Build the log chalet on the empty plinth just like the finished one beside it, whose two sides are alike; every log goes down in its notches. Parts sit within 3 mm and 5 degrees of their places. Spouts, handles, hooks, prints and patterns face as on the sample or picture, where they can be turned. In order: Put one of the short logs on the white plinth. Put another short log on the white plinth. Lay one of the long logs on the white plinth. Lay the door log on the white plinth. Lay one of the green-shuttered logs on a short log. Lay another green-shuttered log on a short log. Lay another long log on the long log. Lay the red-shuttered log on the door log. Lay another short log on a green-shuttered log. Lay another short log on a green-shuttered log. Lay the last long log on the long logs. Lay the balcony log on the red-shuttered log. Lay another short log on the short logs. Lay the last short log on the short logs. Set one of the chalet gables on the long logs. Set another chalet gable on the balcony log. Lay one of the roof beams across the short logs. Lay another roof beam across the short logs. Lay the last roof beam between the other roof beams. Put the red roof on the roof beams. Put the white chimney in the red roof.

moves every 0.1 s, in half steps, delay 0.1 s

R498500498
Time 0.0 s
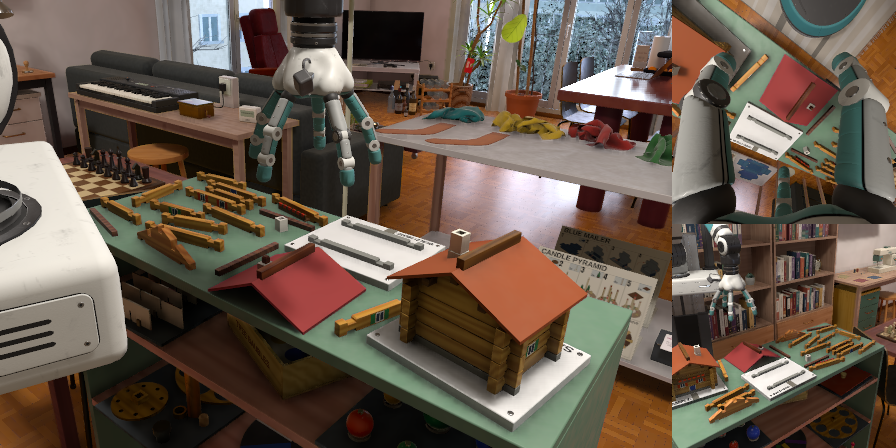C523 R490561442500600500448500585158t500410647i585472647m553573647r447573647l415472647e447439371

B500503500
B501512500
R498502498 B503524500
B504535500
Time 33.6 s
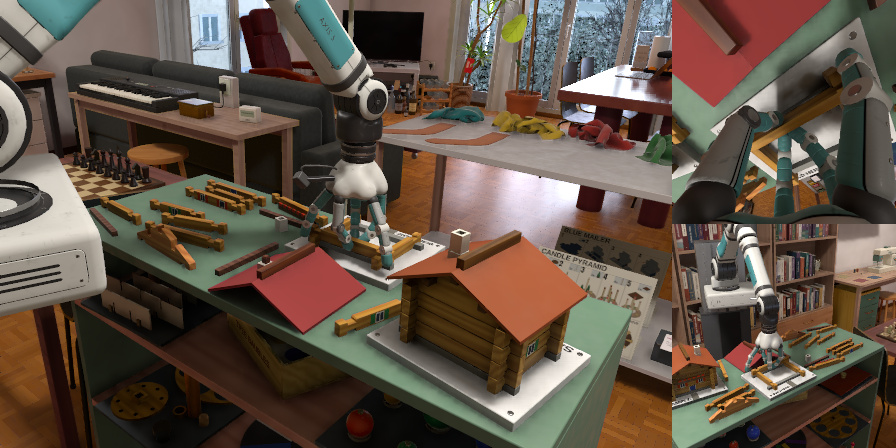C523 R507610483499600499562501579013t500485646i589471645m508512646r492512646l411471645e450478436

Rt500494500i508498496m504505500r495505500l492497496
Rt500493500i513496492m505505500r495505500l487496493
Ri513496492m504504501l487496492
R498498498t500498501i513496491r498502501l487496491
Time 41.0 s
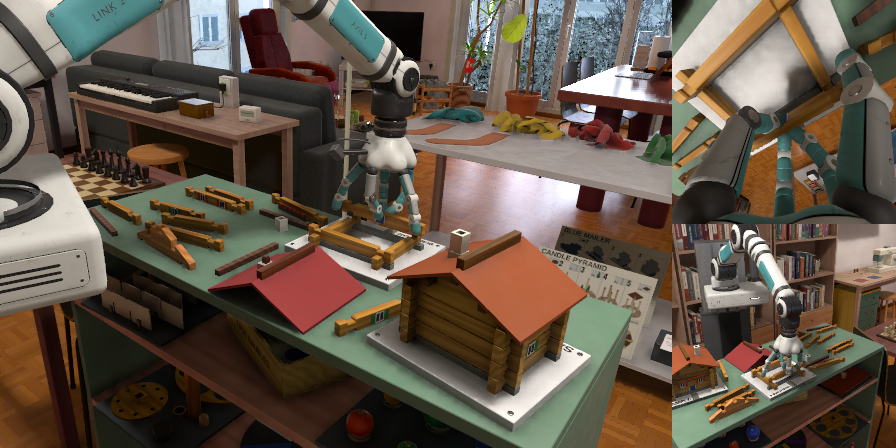C523 R521605504497600496562505578009t500487645i589471645m507510644r494510645l411471645e457493446

R500514498498498500500
R500514498
R498514498t500522485m494482489r506482488
R498514498t500517489m494487492r506487492
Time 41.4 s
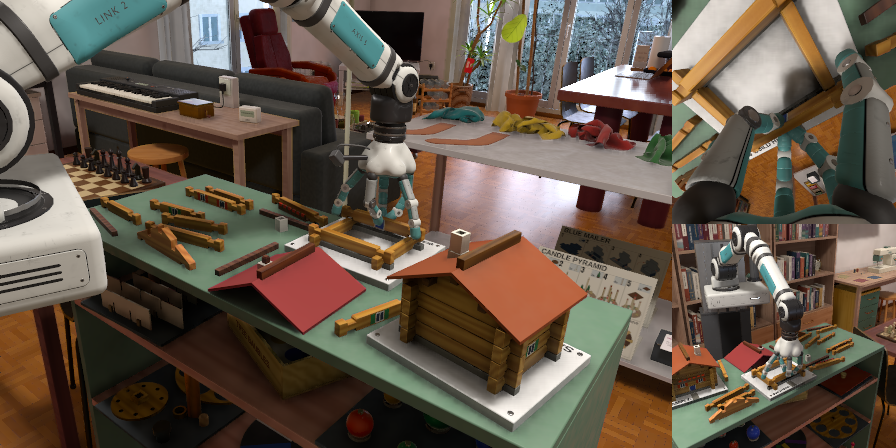C523 R521608504498600495561506579009t500487645i589471645m507510644r493510645l411471645e458496447

R498510498t500506497m498495498r502495498
R500506498t500499500m500501500r500501500
hold
R499504496t500500499m501501499r499501499
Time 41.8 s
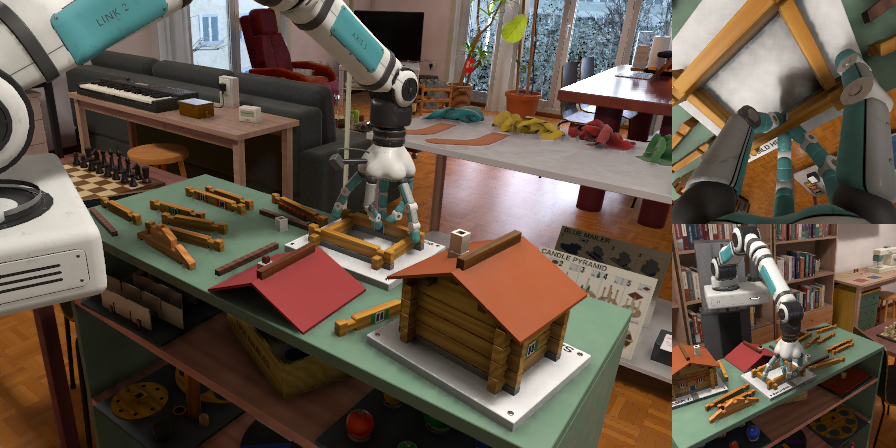C523 R521609504498600495561506579012t500485646i589471645m507511645r493511645l411471645e458496447

Rt500500499
Rt500498500m502502500r498502500
Rt500496500m502503500r497503500
Rm503503500
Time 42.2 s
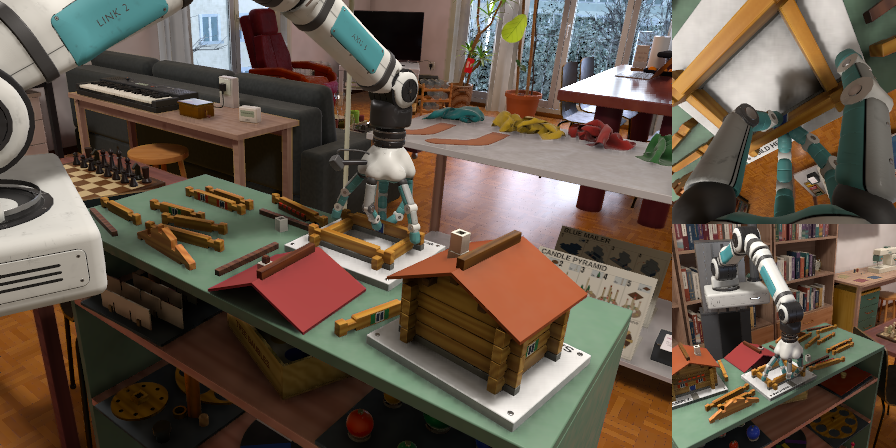C523 R521610504498600495561506579015t500484645i589471645m508513645r492513645l411471645e458496447

R500498498i506498497r498503500l494498497
R500484498t500498500i513496493m502502501r498503501l488496493
R494468499t500498501i523492484m502502502r498502502l477493485
R469458504t500501500i518494487m501501501r499500501l482494487
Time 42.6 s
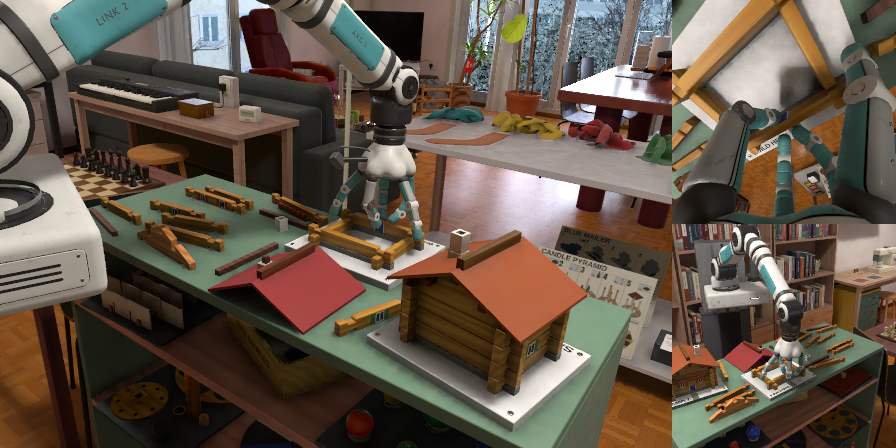C523 R521607504498600495561506579023t500480645i597469641m511516645r489516645l403468641e458496447

R440460513t500499501i513496490m501501501r499501501l488496490
R415476520500498500500t500501499i505499496m499499499r501499499l497499497
R400496523502496500500t500505498i497501503m497495498r503495498l500500499
R393506526502496500500t500500501i500500499m501500500r500499500l497499497
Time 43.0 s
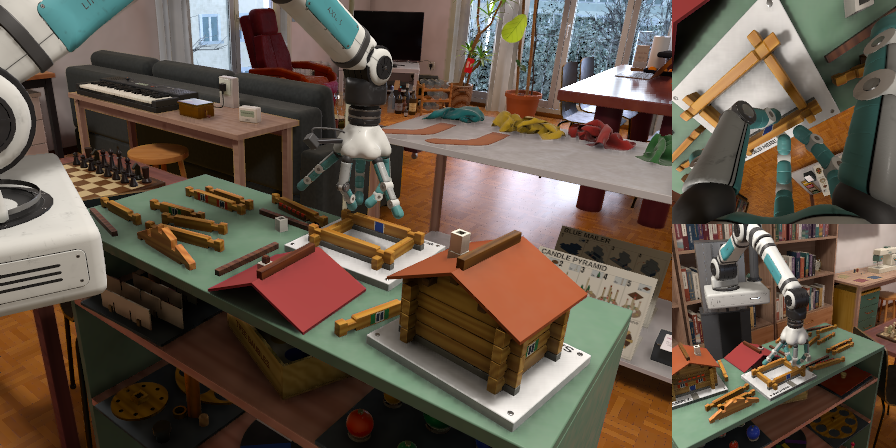C523 R507601508498600495560505580024t500480645i612464630m511516646r488516646l391464632e450487446

R393508526502496500500t500502499i498500501m499498499r501498499l498499498
R393510526502496500500t500497502i503499498m502503502r498503502l498499498
R393510524502496500500l497499498
R395510524502496500500t500497502l496499496
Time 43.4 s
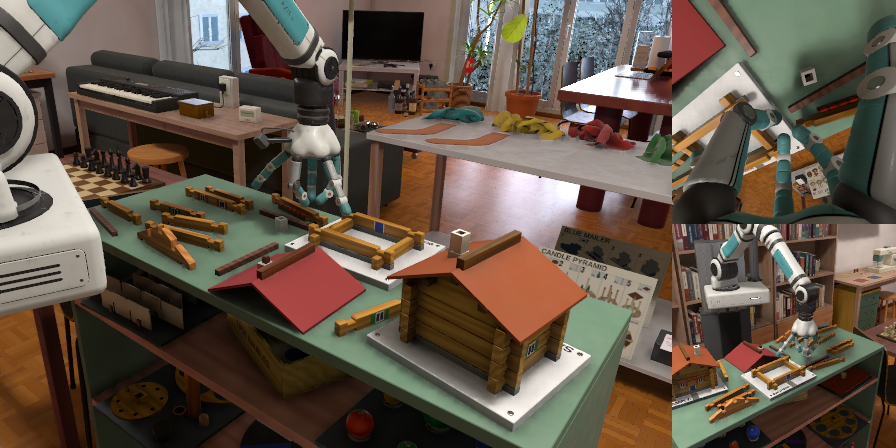C523 R484603514499600496558504581022t500482645i612464630m511515646r489515646l392465634e439480449

R395510526502494500500
R393510526502494500500l497499497
R393510526502496500500
R393508526502496500500l499500499
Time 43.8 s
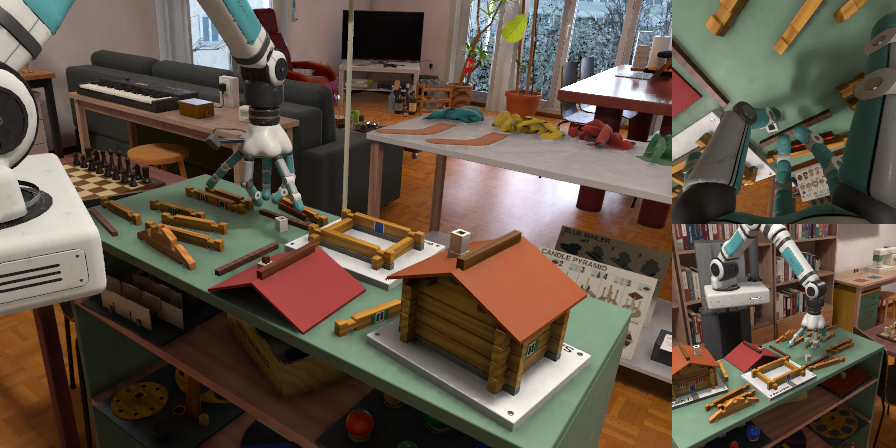C523 R460605521499600497555503584025t500479647i613463629m512517647r488517647l388463630e429477451

R393508526502496500500
R393510524502496500500
R395510524504496501500
R400510523504496501500
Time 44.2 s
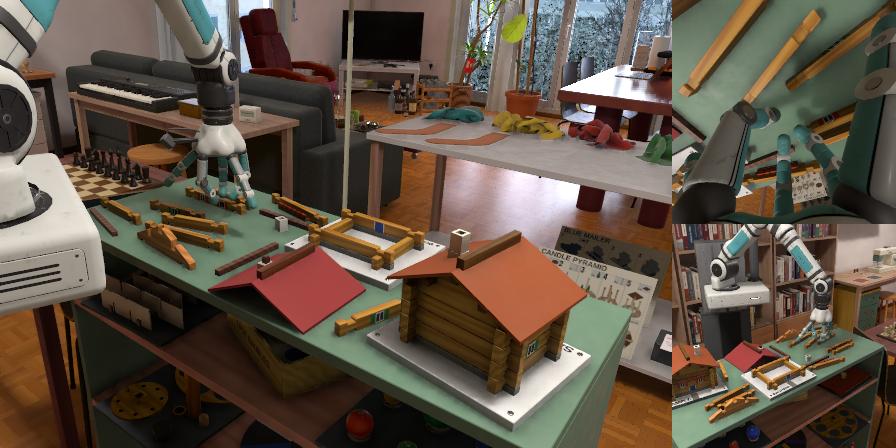C523 R437607527500600499552501585025t500479647i613463629m512517647r488517647l388464629e419476455

R408510521502496500500
R425510518
R444508514502498500500
R464508507
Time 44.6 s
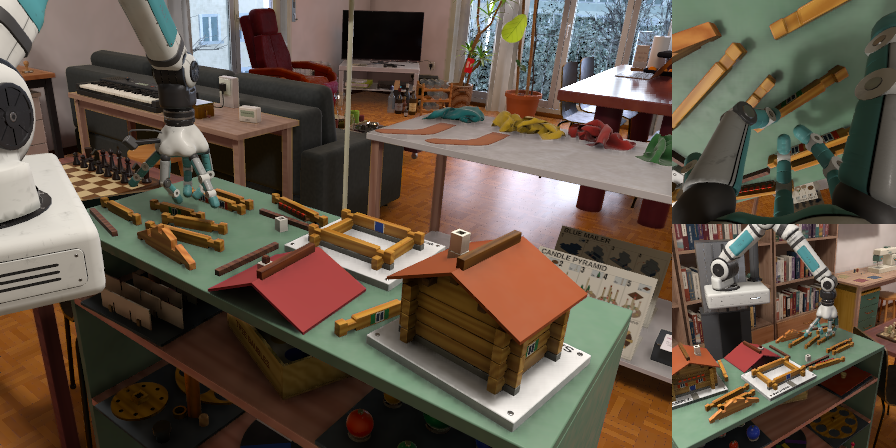C523 R419609532500600500550500586026t500479647i613463629m512517647r488517647l388464629e410477458

R479508502
R490506500
hold
hold
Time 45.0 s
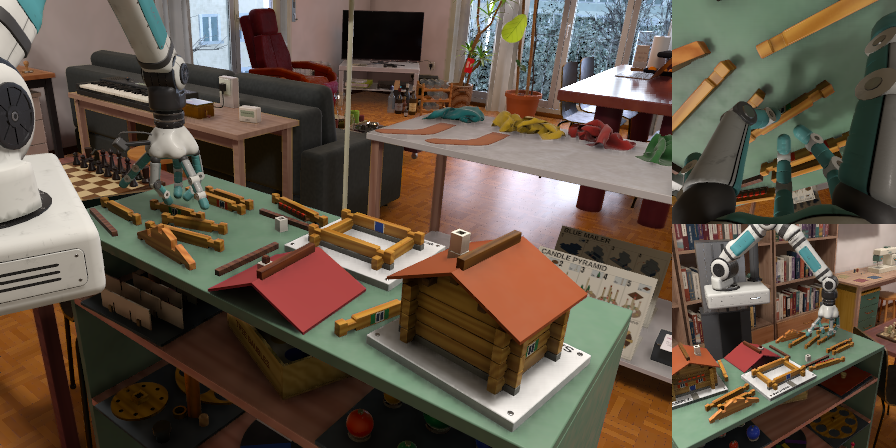C523 R415610533500600500550500587026t500479647i613463629m512517647r488517647l388464629e407478459

hold
R500512498
R500522498
R500524498
R500520498t500502500m499499500r501498500
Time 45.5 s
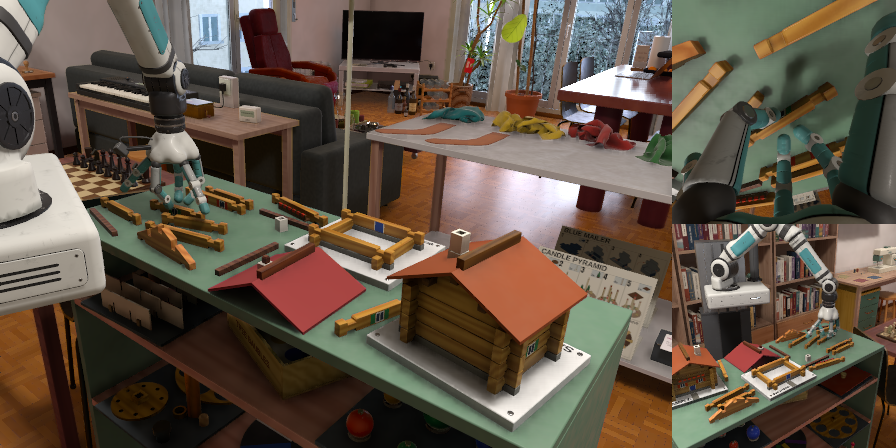C523 R415613533500600500550500587026t500479647i613463629m512517647r488517647l388464629e407480460

R499514496t500506500m497496500r503496500
R498508498
Rt500506500m497496500r503495500
Rt500504500m497496500r503496500
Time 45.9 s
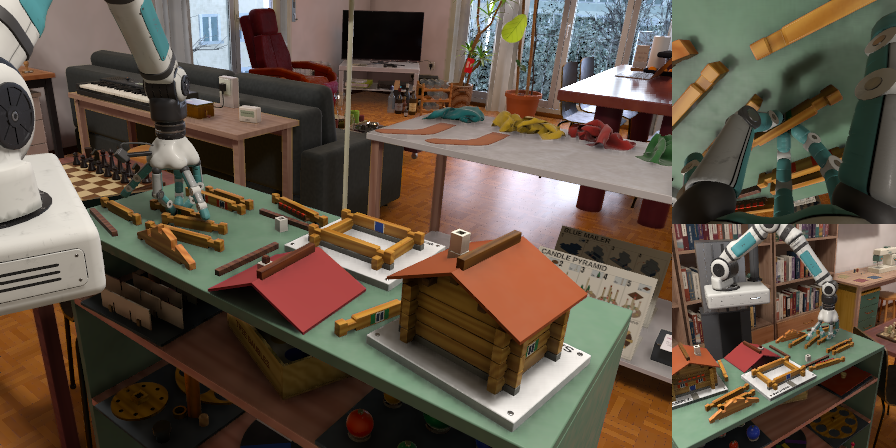C523 R415615533500600500550500587016t500485647i613463629m510513647r490513647l388464629e408481462

Rt500505497i499500501m497496498r503496498l500500501
Rt500513492i495502505m494491493r507491493l503501503
R501498496t500516490i494502505m493489492r508489491l506502505
R501486496t500513492i494502505m495491494r506490493l506502505
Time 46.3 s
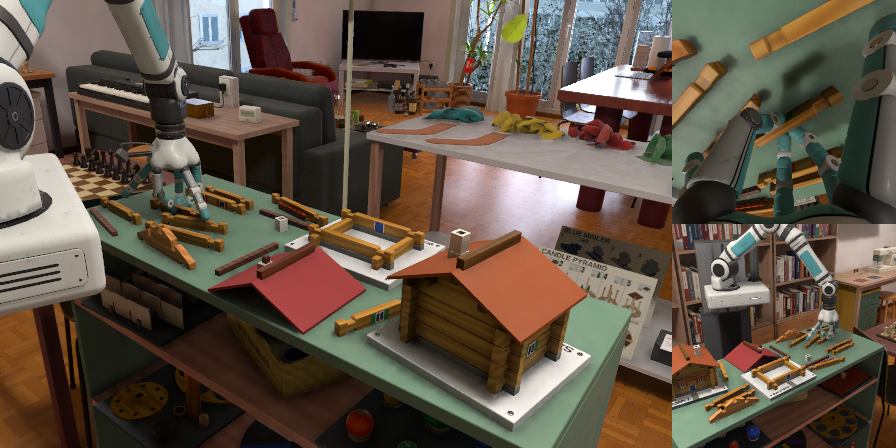C523 R415615533500600500550500587010t500487646i610464632m507511645r493511646l390464631e408481461

R503470496t500515490i494502505m494490493r505489493l506502505
R518454489500504500500t500516490i494502505m494489493l506502505
R539446479500510500500t500516489i494502505r506488492l506502505
R561458469500520500500t500517489i494502504m493488492r506487492l506502504
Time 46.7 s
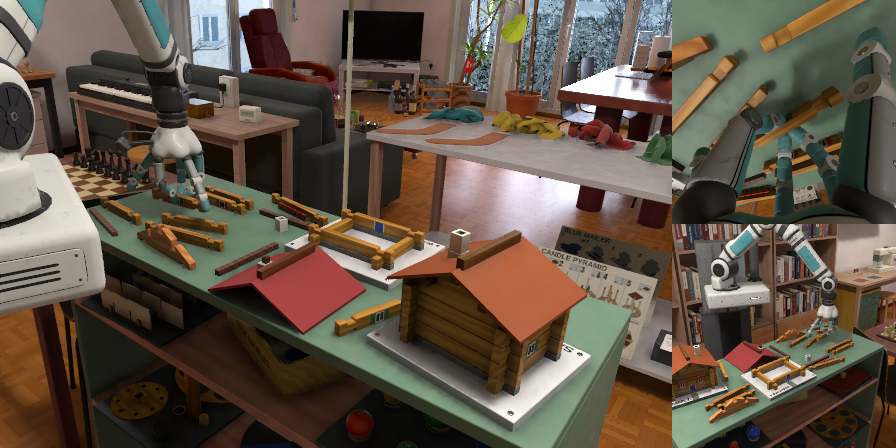C523 R418608532500600501552500585010t500487646i604466637m507511645r493511646l396466636e408478458

R577478462498530500500l506502504
R583490463500534500500m493487492r506486491l507502504
R581494463500536500500i496501502l507502504
R577496462500536500500t500518489i495502503m494487492l506502504
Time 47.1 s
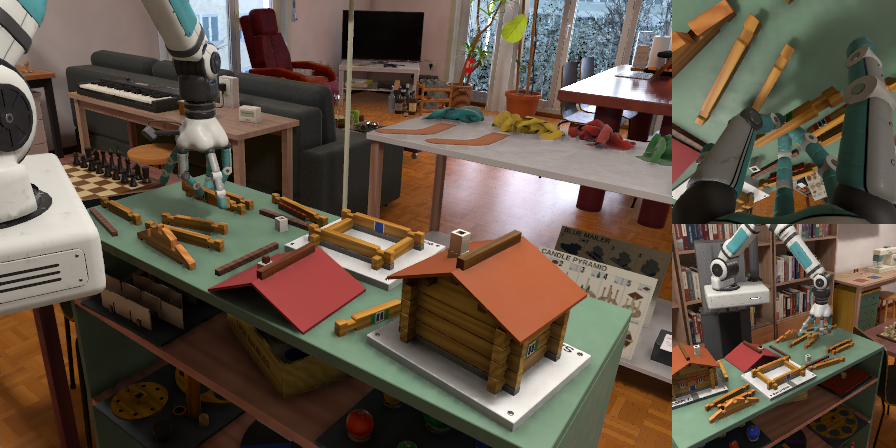C523 R434603525500600501569500572010t500488646i598468640m507511645r493511646l403469641e415473452

R577496462500536500500i495502503l505502503
R578496464500536500500i495502502r506486491
R578496464498536500500
R577496462498536498500t500517489i497501501m495487492r505486492
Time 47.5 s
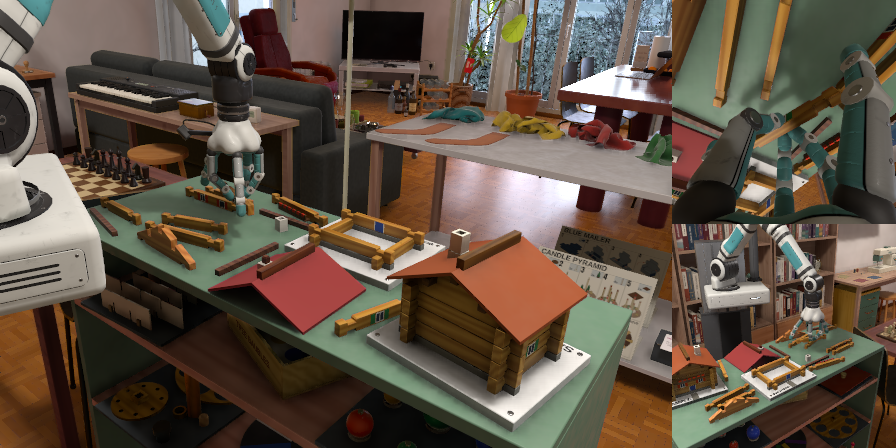C523 R454602516499600500588501547010t500488646i591471644m507511645r493511645l409471645e424471447

R577494462500536498500i498501501l501500500
R577494462500536500500
R578496464500536500500
R578496464500536498500m496488493r504487492l501500500
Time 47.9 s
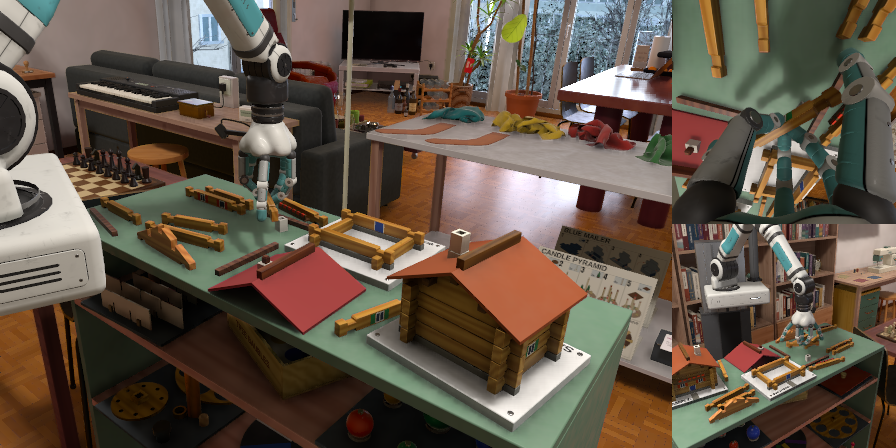C523 R468601509499600500597501525010t500487646i590471645m507511645r493511646l410471645e429471444

R577496462500536498500
R577496462500536500500
R576496464500536500500
R578496464500536500500
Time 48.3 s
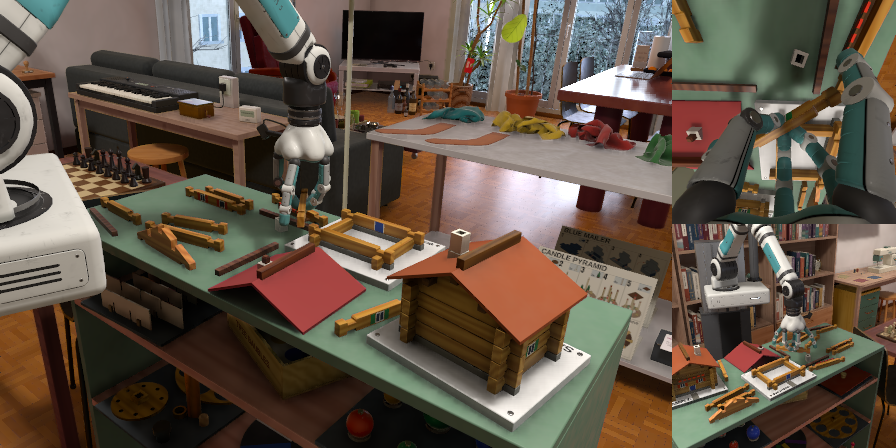C523 R486600501499600501600501497010t500487646i589471645m507511645r493511645l411471645e436472440

R577496462498536500500
R577494462498536500500
R578494464500536498500m497487493r503486492
R578496464500536498500
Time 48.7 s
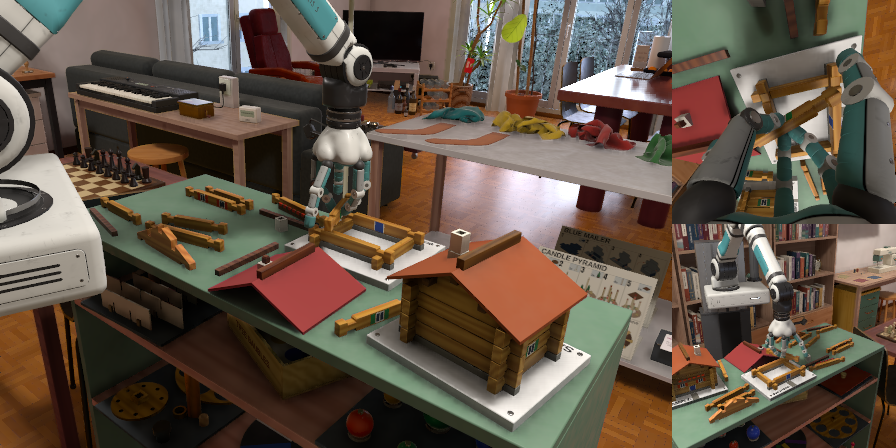C523 R503598493499600500595501470010t500487646i589471645m507511645r493511645l411471645e444475437

R576496464500536500500
R570500465500534500500
R565504468500530498500
R552510474500522498500
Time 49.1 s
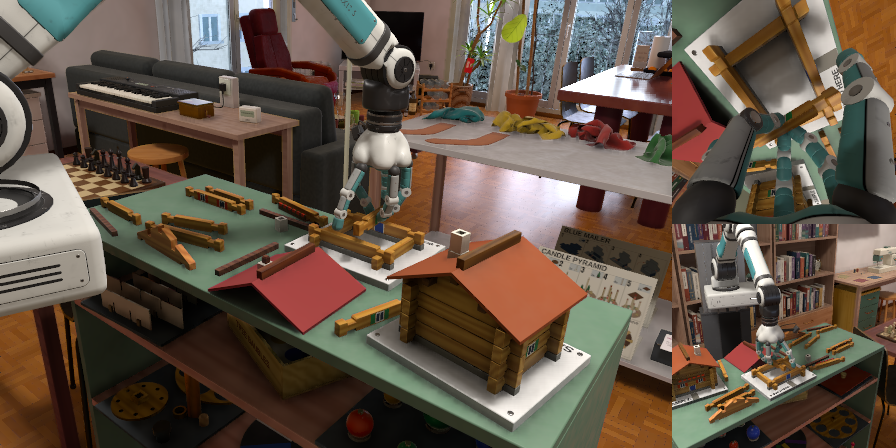C523 R519598486499600500584501446010t500487646i589471645m507511645r493510645l411471645e452479435

R541514479500514500500
R525518487
R512518492500502498500
hold
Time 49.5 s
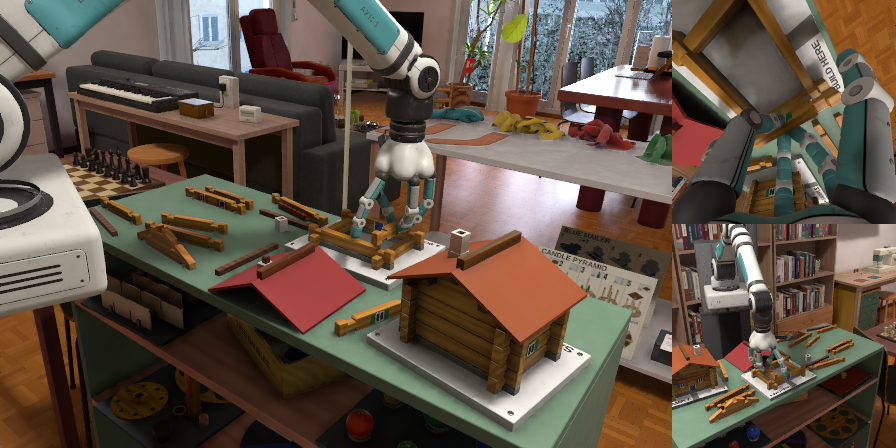C523 R527601483499600500579501439010t500487646i589471645m507511645r493510645l411471645e457483434

R498502498
hold
hold
R500504498502500502500m498487493r502486493
hold
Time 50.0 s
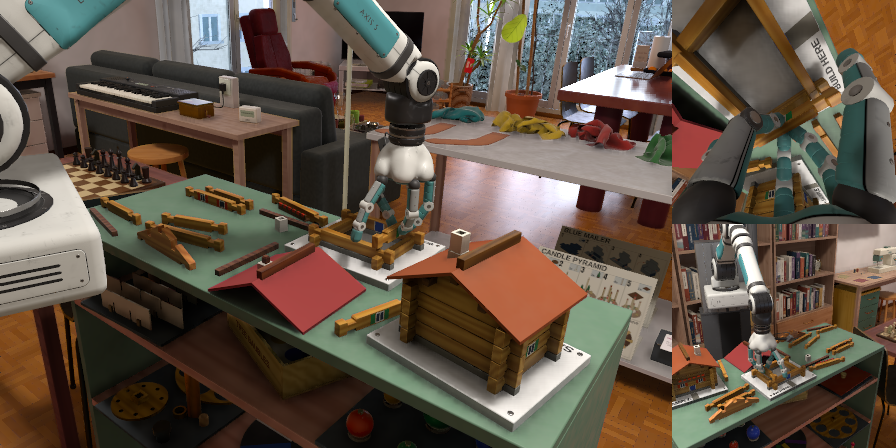C523 R527602482500600500579500438010t500487646i589471645m507511645r493510645l411471645e457483434

R501506496504498503500
R500508498503498505500
R500512498
R500514498
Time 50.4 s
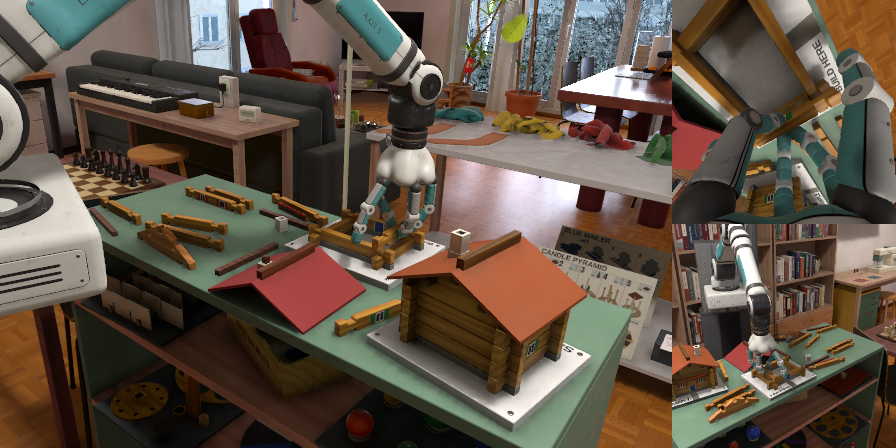C523 R527603483497600502579504439010t500487646i589471645m507511645r492510646l411471645e459485434

R499514496
R499514496t500513492m497491495r503490495
R500510498t500505497m500496498r500496498
R500506498t500499500m501500500r499500500
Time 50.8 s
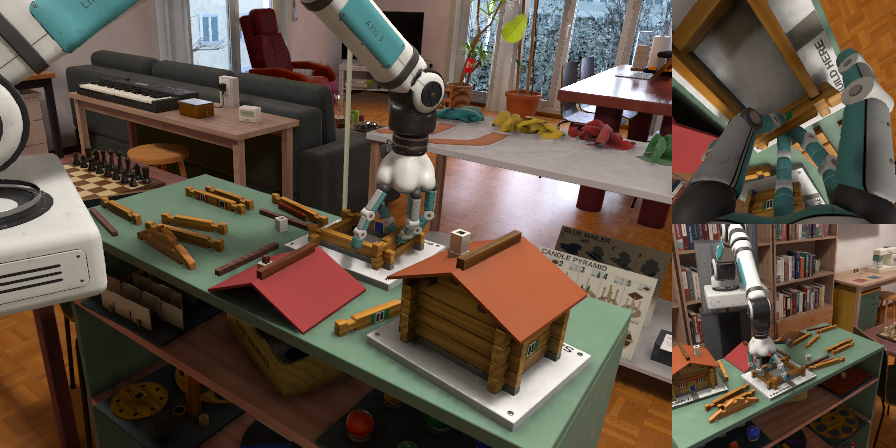C523 R527606483496600502579504439010t500487646i589471645m507511645r492511646l411471645e460486434

Rm501501500r499501500
hold
Rt500500499m501501500r499501500
Rt500498500m502502500r498502500
Rt500493499i508497496m505506500r495506500l492497496
Rt500492500i515495491m505506501l487496492
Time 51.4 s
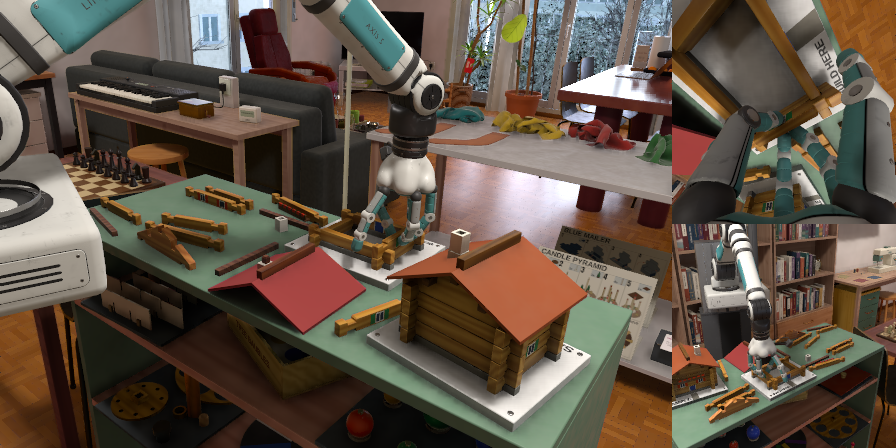C523 R527607483496600502579504439015t500484646i589471645m509513646r491513646l411471645e460487434

Rt500495500i516495490m503504501r497504501l487496492
R498498498i514495490l487496491
R498486498i510497492l491497493
R494468499t500501500i508497494m500499500r501499500l490497492
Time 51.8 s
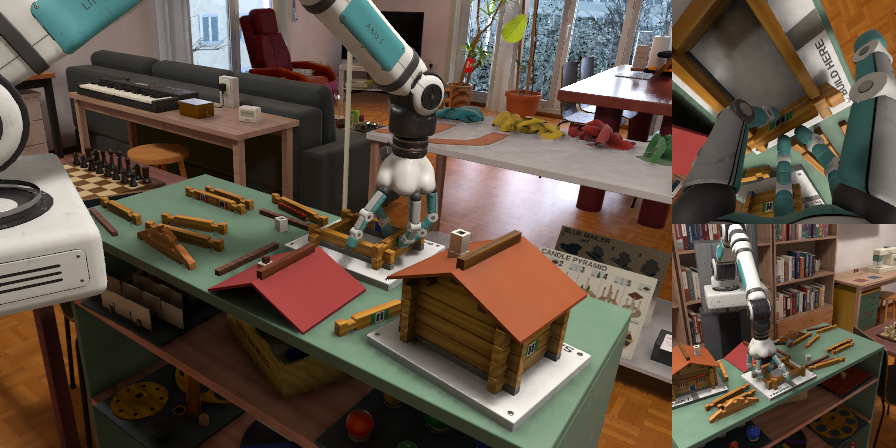C523 R527607483496600502579504439029t500478646i605466635m513518646r487518647l398467637e460486434

R475446505
R455430512t500506498i501500500m497496498r503495498l497499498
R442420515t500501500i501499499m499499500r501499500l498499498
R438414512t500501500m499499500r501499500
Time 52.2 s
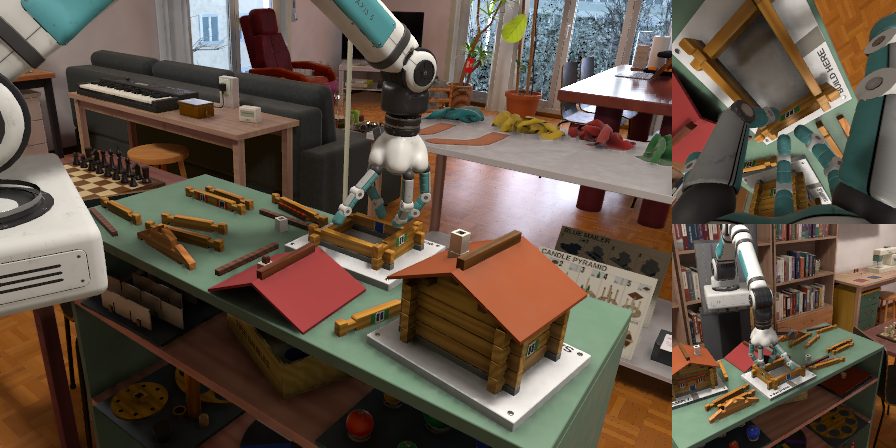C523 R520594485497600502579504439023t500481645i612464630m512516646r489515646l388464630e451476432

R439412500500502500500t500506497i497501502m496495497r504495497l502501502
R440424482498506500500t500499501i501500500m500500501r500500501l499500500
R442472452496510497500t500501499i501500500m499499499r501498499
R445522426497514495500t500505498i497501503m497496498r503496498l504501504
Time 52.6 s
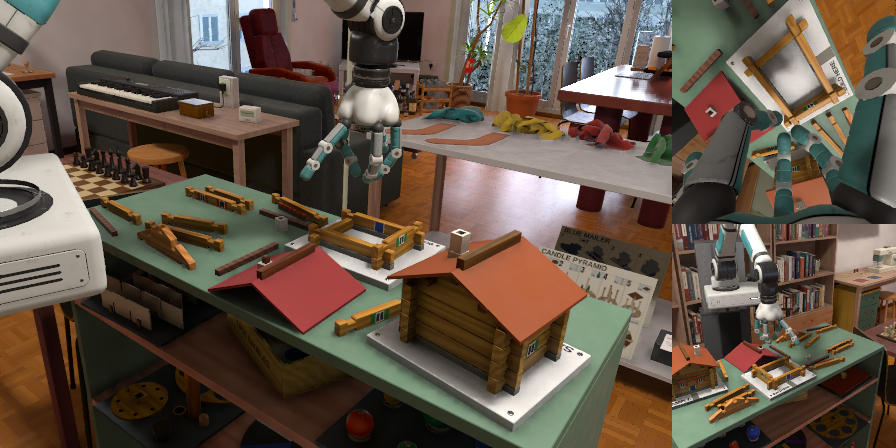C523 R507577484498600502578502437018t500483645i611464630m510514645r490513645l388464630e438464425

R460552415497516495500t500499501i501500500m501501501r499501501l501500500
R477562412494514497500r498503502l499500499
R493566411494514497500r497504502
R506564407495516495500i503499497
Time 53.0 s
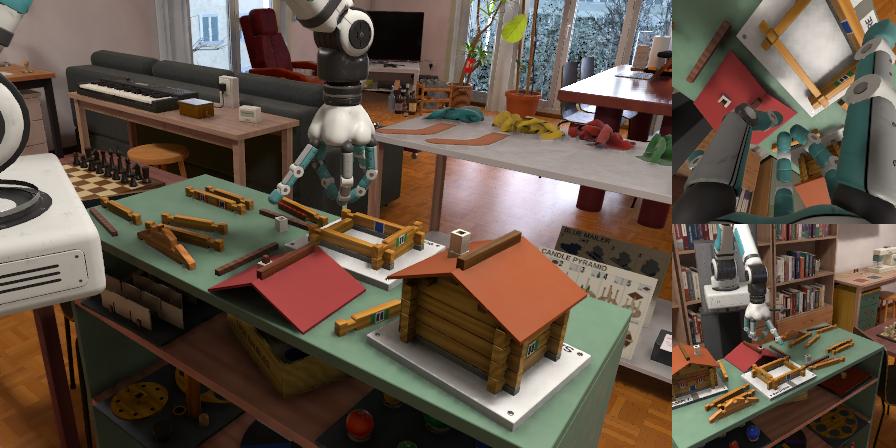C523 R500588465501600498570498429020t500482646i610464632m510514646r490514646l390464632e436461419

R518560408495514495500
R526558409495514495500l497499497
R533554415495512495500i503499497
R534550421494510497500
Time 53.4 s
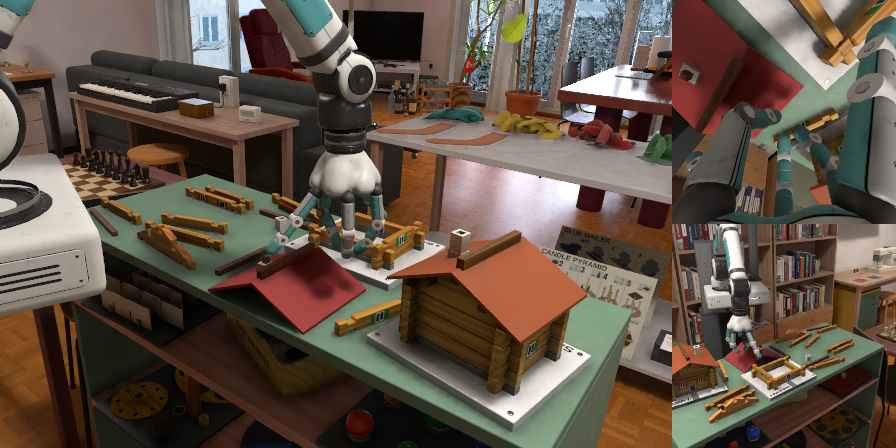C523 R504601446504600495562493421022t500481646i611464631m511515646r489515646l389464631e443464416

R531540437496508497500l498499498
R523530454496506497500
R516522471
R510516482l500500499
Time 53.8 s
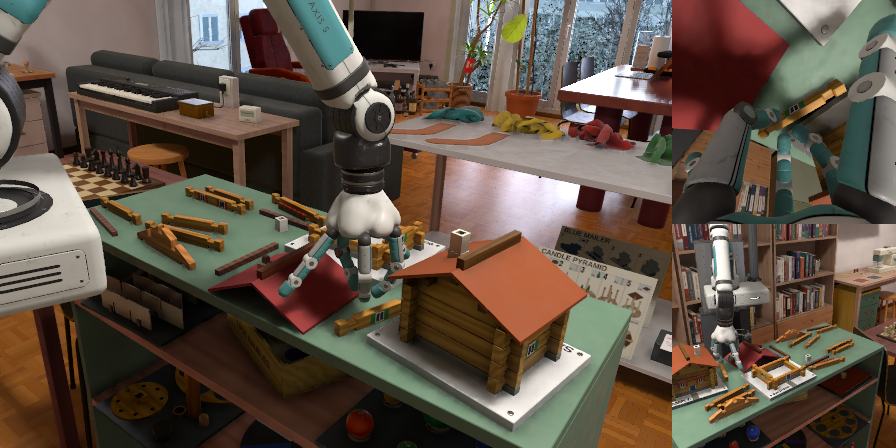C523 R510609434505600492557490418022t500481646i612464630m511515646r489515646l387463629e449467414

R504510491
hold
R500500500l497499497
Rl496499496
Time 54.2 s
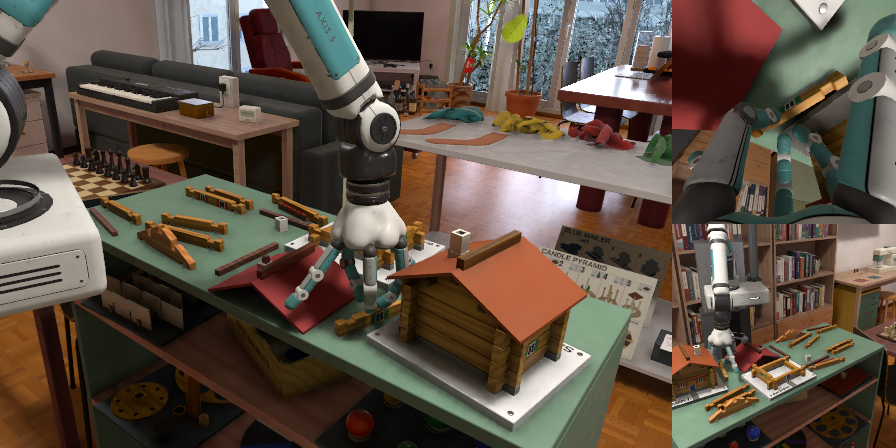C523 R511610432506599492557490419022t500481646i612464630m511515646r489515646l390464632e450468414

Rl496499496
Rl496499496
R498502500
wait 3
R498514498
